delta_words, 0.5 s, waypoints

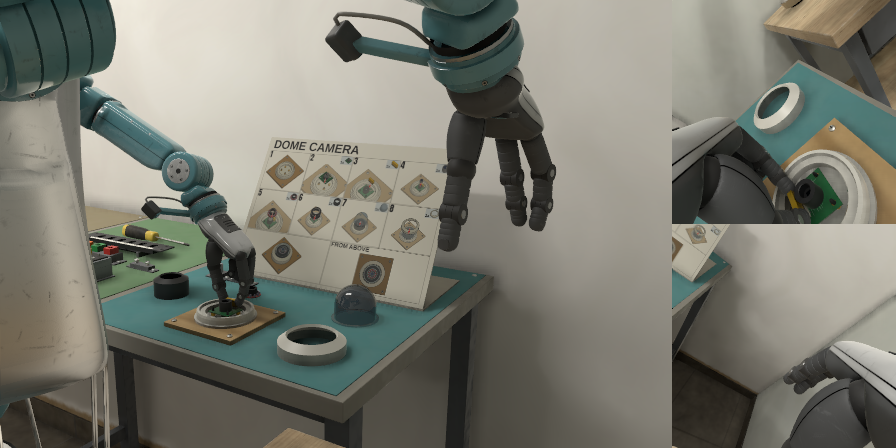R 130 118 508, 0 100 0, 71 0 70, 96, tips 15 -12 123, 21 106 124, 4 106 125. L -168 354 975, -1 100 -3, -85 1 52, 8, tips 15 -30 124, 16 -62 125, 6 -45 63. Base. Camera 392, 0 23 97, 100 -1 0

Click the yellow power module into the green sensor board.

R right 0 L up 6 open 5t500504500i500497500m500500500 B500500500
